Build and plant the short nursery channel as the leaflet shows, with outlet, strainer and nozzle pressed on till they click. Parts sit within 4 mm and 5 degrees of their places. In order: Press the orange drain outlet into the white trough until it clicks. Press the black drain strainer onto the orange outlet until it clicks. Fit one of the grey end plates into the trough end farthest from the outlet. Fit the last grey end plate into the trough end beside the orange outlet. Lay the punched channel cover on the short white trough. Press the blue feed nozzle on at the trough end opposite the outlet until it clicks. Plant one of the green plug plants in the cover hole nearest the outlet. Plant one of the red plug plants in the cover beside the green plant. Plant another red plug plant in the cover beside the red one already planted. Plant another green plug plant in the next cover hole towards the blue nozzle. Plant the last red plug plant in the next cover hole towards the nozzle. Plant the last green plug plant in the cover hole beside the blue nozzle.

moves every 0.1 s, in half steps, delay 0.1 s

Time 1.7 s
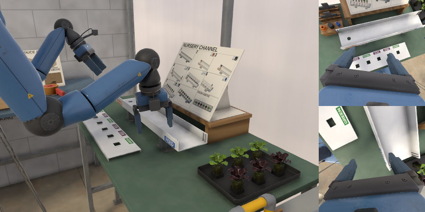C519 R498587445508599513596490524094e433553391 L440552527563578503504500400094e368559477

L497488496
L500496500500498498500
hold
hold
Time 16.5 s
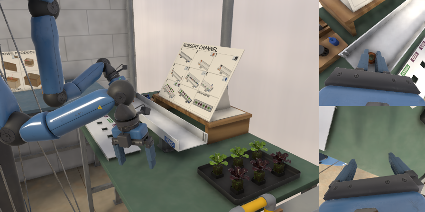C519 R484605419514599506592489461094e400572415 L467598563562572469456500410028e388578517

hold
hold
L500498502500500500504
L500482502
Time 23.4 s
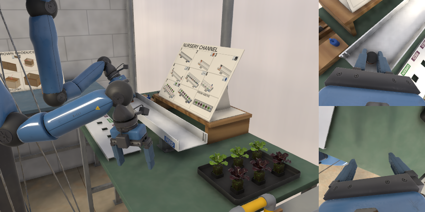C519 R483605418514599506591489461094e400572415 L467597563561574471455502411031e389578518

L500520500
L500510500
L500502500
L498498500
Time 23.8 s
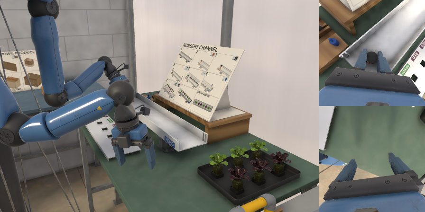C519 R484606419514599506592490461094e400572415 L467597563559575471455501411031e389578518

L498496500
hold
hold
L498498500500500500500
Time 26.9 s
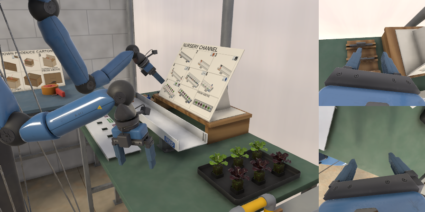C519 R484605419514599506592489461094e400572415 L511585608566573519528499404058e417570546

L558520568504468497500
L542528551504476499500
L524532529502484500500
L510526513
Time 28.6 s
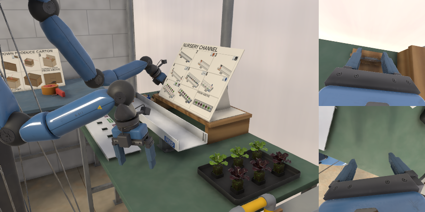C519 R484605419514599506592489461094e400572415 L521602620562572532546500411058e424566549

L500510500
L498506500
L498502500
hold
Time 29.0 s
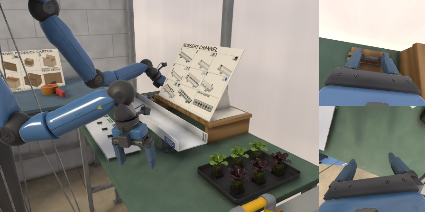C519 R484605419514599506592489461094e400572415 L521604620562572532546500411058e424566549

L500500500500500500492
hold
hold
hold
L500498500500500500492
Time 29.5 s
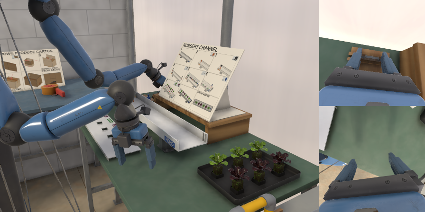C519 R484605419514599506592490461094e400572415 L521604620562572532546500411050e424566549

hold
L500498500500500500492
hold
L500496500
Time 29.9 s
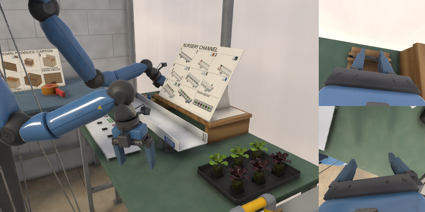C519 R484605419514599506592490461094e400572415 L521604620562572532546500411039e424566549

L500476500
L498452498500500498492
L484436490500506500500
L469430480500512500500
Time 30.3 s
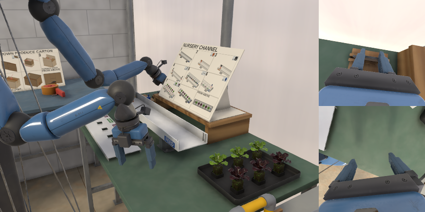C519 R484605419514599506592490461094e400572415 L520597620562572532545500411039e424567549

L448436463500518500500
L433446443498526500500
L427458430498532500500
L430466421500534500500
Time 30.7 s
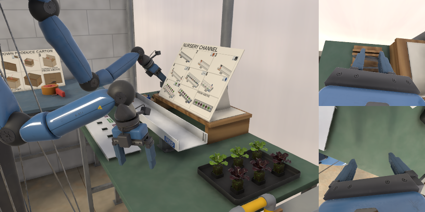C519 R484605419514599506592490461094e400572415 L508583610566572521531500405039e415571545

L439470412500534500500
L448474405500536500500
L457478397500536500500
L464480392498536500500
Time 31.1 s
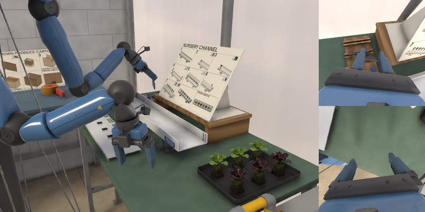C519 R484605419514599506592490461094e400572415 L495577591570571504505500400039e406575537

L474482389498534500500
L482484387498534500500
L492486386498532500500
L499488385500530500500
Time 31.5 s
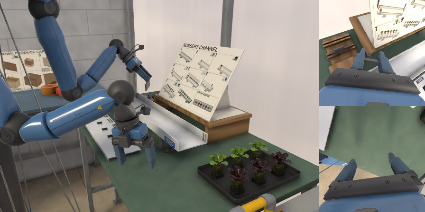C519 R484605419514599506592489461094e400572415 L489573567569572486480500402039e401577530

L506490386500530500500
L510490387498530500500
L514492389498528500500
L520492388500526500500
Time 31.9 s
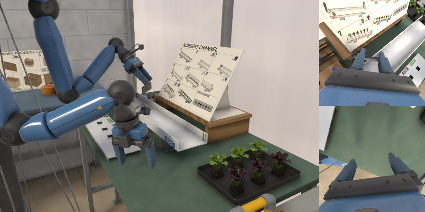C519 R484605419514599506592489461094e400572415 L490571542564572472460500408039e399578525

L524494389500524500500
L527494391498524500500
L531494390498524500500
L533496392500522500500
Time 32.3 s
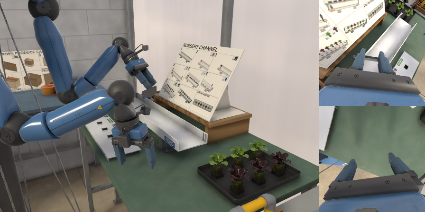C519 R484605419514599506592489461094e400572415 L496569518557572461444500417039e403577523

L535498394500522500500
L537498396498522498500
L542496397498520498500
L542498397500518500500
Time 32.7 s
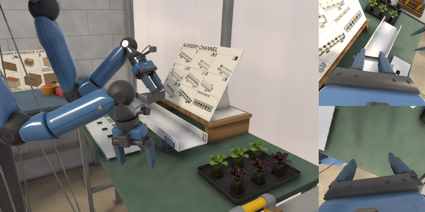C519 R484605419514599506592489461094e400572415 L503569495550572452431500428039e412576520

L544500397500518500500
L546502398498518500500
L546502400498518500500
L546504400500518498500
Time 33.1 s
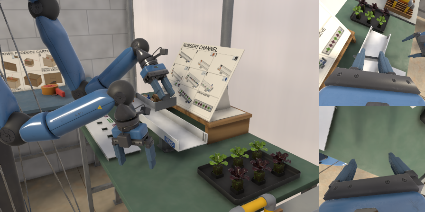C519 R484605419514599506592489461094e400572415 L513569472543572446422499438039e424571514

L548506400500518498500
L551508404500516500500
L549512408500514500500
L545518417500514500500
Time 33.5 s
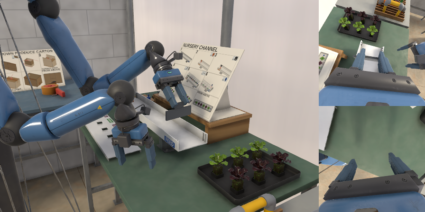C519 R484605419514599506592489461094e400572415 L523571451536572441414500448039e436564505

L532526441500510498500
L517530465498506498500
L506526485
L501516496500500500500
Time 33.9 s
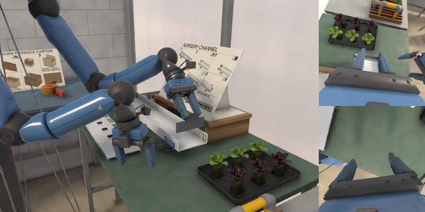C519 R484606419514599506592490461094e400572415 L529577439532572438411500454039e439561502

L500510500
hold
L500502500
hold
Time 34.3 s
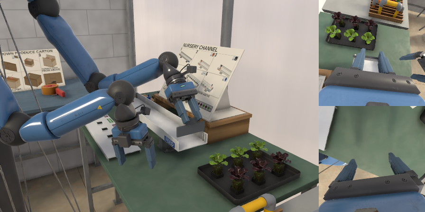C519 R484605419514599506592490461094e400572415 L529579439532572438411500454039e439562502

hold
hold
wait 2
L502502500
L506506497
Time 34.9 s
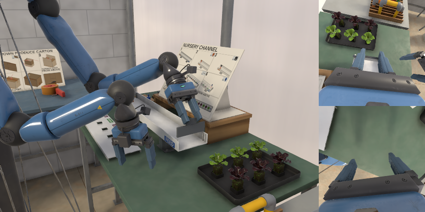C519 R484605419514599506592490461094e400572415 L529579439532572438411500454039e439562502

L504508497502500500500
L500510500
L500510500
L500510500
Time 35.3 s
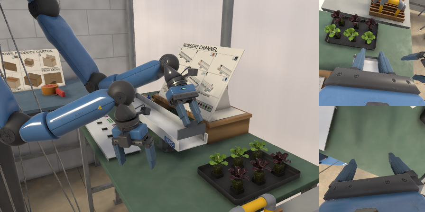C519 R484605419514599506592490461094e400572415 L530581439532572439411500454039e439561502

L500512502
L500514502
L502510502
L500510502
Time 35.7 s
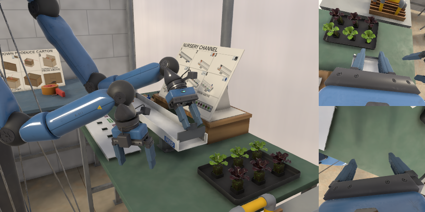C519 R484605419514599506592490461094e400572415 L530584439531572439411500454039e439562502

L500510502
L500512500
L502512500
L502510500
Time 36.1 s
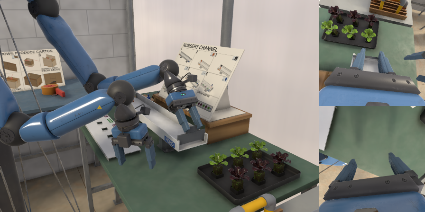C519 R484605419514599506592489461094e400572415 L530587439532572439411500454039e438562502

L500510502
L500510502
L500510502
L502506500
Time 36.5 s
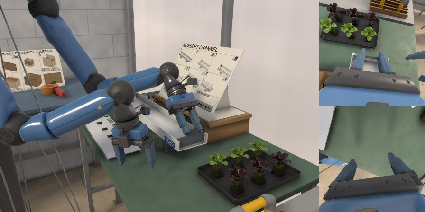C519 R484605419514599506592489461094e400572415 L530589439532572439411500454039e438563502

hold
hold
L502502500500500500519
hold
hold
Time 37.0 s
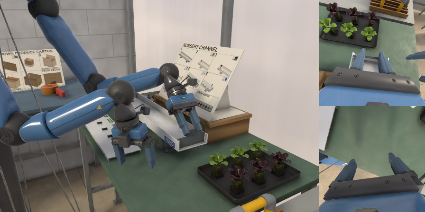C519 R484605419514599506592489461094e400572415 L530589439532572439411500454041e438563502

hold
hold
L498484500
L498462500500500500492
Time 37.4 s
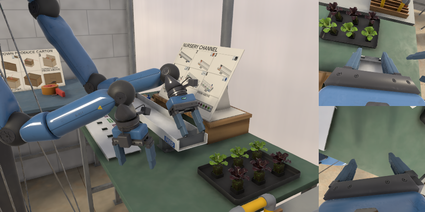C519 R484606419514599506592490461094e400572415 L530588439532572439411500454058e438562502

L494454513500498500500
L488458530502494500500
L478468556502488498492
L469474579501484496492
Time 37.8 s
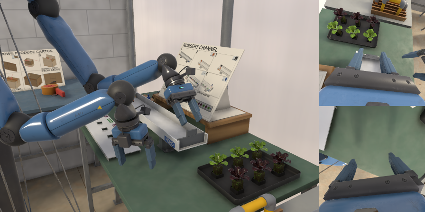C519 R484606419514599506592490461094e400572415 L527579446536572441414501450046e436564505

L463482594504482497492
L462486599504482497492
L464490598504482497492
L464494598504482497492
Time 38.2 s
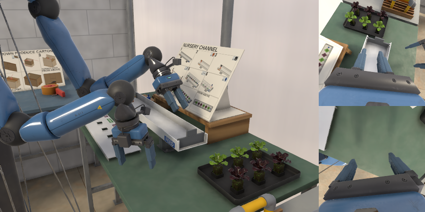C519 R484605419514599506592490461094e400572415 L520575467545573448422505438030e424571513

L464496600504482497500
L464496602504482497500
L466496602504484497500
L466498602504484497500
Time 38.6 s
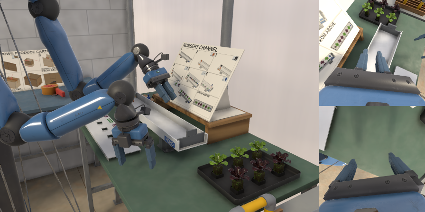C519 R484605419514599506592490461094e400572415 L512574490553573457431508428026e414575519

L466498602504484499500
L466498602504486499500
L470500601504486499500
L470500601504486499500
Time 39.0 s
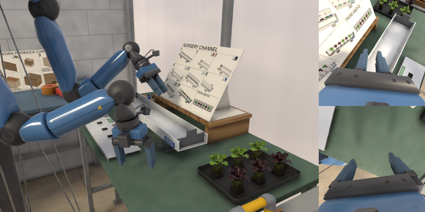C519 R484605419514599506592490461094e400572415 L505574512558573465439510421026e406577523

L471500603504488499500
L471502603504490501500
L473502605504490501500
L477502604502492502500
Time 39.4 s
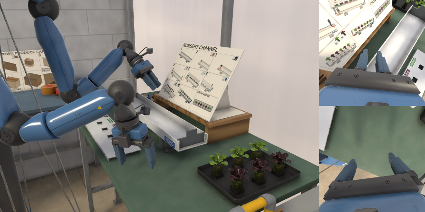C519 R484605419514599506592490461094e400572415 L499574535561574472446513417026e403577526

L479504604502494502500
L479504604502496502500
L481504604503498504500
L485504603505500505500
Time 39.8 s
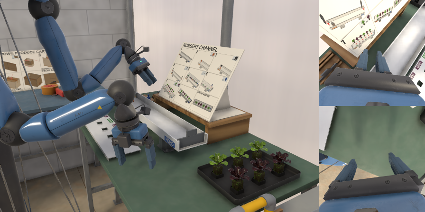C519 R484605419514599506592490461094e400572415 L494575559561575474448513415026e407576533

L489506605503504506500
L491508604503506506500
L499510601503512508500
L504514600503518510500
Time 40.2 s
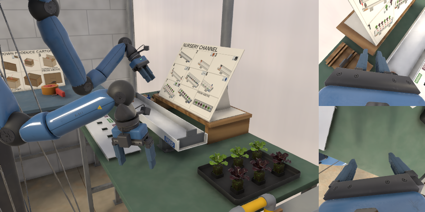C519 R484605419514599506592489461094e400572415 L493577582556578472443512419026e414571547

L512516593502524512500
L520518584502528514500
L526520569504532514500
L528522555504532512500
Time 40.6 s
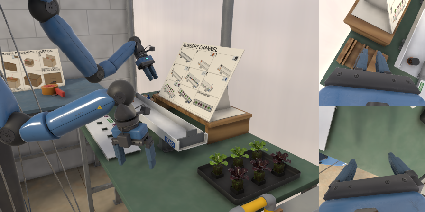C519 R484605419514599506592489461094e400572415 L497581600541583463426507433026e426559564

L532528540502532512500
L533534530502532512500
L525538519501526508500
L513540508503514504500
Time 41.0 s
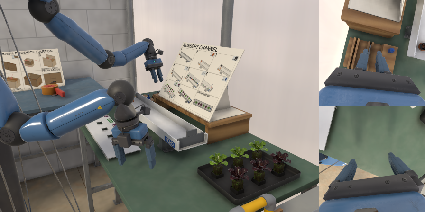C519 R484605419514599506592489461094e400572415 L504588608525586455412500452026e437543574

L504534501502506502500
L502520500
L500510500
L500506500
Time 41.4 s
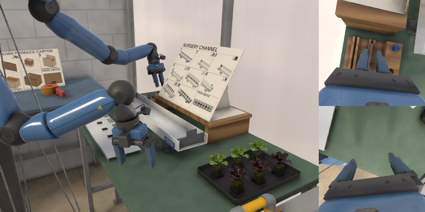C519 R484605419514599506592489461094e400572415 L505593608523586455411500455026e438542575

hold
hold
hold
L500514500
L498530498
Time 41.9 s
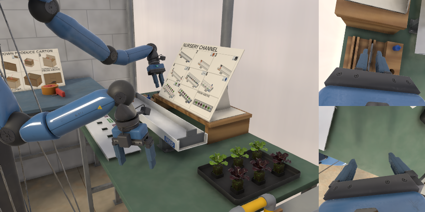C519 R484605419514599506592490461094e400572415 L505594608523586455411500455026e438542575

L498538498500498502500
L500540500
L500530500
L498520500
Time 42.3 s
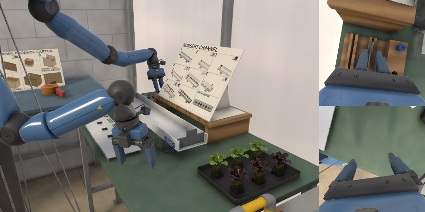C519 R484605419514599506592489461094e400572415 L505603608522587455411499454026e439541575

L498510502
L500504502
L500502500
hold
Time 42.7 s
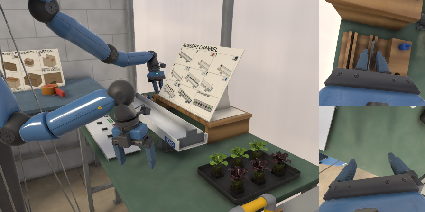C519 R484605419514599506592489461094e400572415 L504605608523587456411500454026e439541575

L500500500500500500492
hold
hold
hold
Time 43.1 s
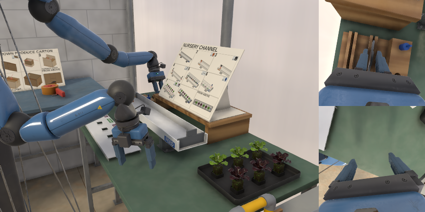C519 R484605419514599506592490461094e400572415 L504605608523587456411500454018e439541575

L500498500500500500492
hold
L500500498500500500496
hold
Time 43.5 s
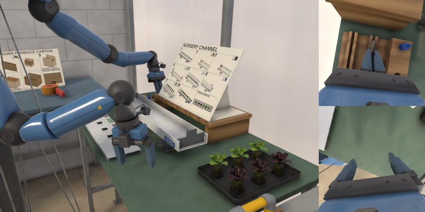C519 R484605419514599506592490461094e400572415 L505605608523587456411500454006e439541575

L500500500500500500497
hold
L500496500
L498476500
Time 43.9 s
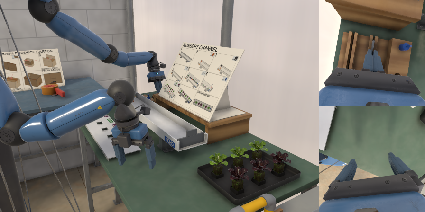C519 R484605419514599506592490461094e400572415 L505605608523587456411500454005e439541575

L498454498
L491440491500490500500
L481436483500478500500
L474446475498470498500
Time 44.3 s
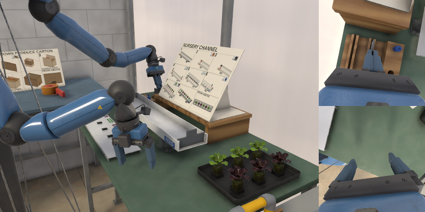C519 R484605419514599506592490461094e400572415 L503593606526587458415500447005e434548571

L470458472498466498500
L467470470498464500500
L467476470498464500500
L468478472498464500500
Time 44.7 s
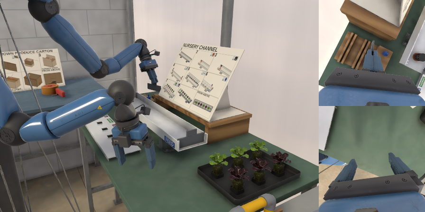C519 R484605419514599506592490461094e400572415 L496585600537587466433500426005e425560562

L468478472498464500500
L468480472500464500500
L468484472500464500500
L468484472500464500500
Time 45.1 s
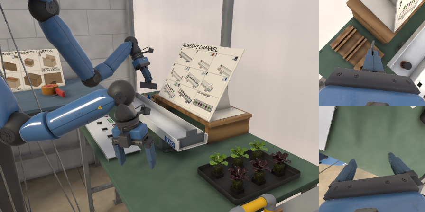C519 R484605419514599506592490461094e400572415 L488581594545587478456500410005e417568553

L468484472500464500500
L468486472498464500500
L466488475498464500500
L466488475500464500500
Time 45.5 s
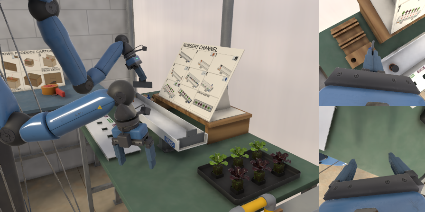C519 R484605419514599506592490461094e400572415 L481578588550586491483500401005e410573543

L466488473500464500500
L464490473500464500500
L464492475500464500500
L466494475500464500500
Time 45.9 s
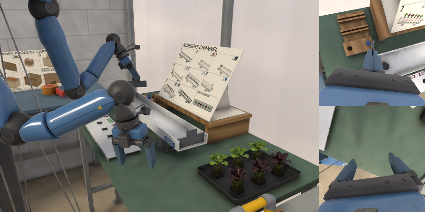C519 R484605419514599506592490461094e400572415 L473575583550586506512500401005e402576534

L466494473498464500500
L464498473498464500500
L464502475500466502500
L473512480500474502500
